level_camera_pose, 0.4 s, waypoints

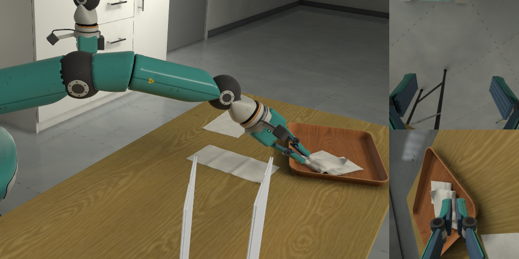R 269 488 1074, 79 60 12, -53 77 -35, 6. L -270 480 1463, 0 100 0, -28 0 96, 96. Camera 1280, 3 38 92, 100 -7 0
R567622519579560512447577465006 L432620616500600500472500596096

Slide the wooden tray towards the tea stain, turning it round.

R570623516582556511463566434014
